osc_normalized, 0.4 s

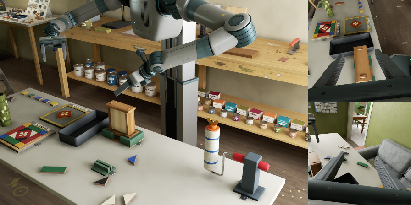R 592 -64 377, 32 90 -29, 94 -33 0, 83. L 401 254 267, 24 -72 -64, -95 -32 0, 83. Base. Camera 1081 1498 880, -51 -74 -44, -82 57 -3

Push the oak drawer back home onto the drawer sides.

done
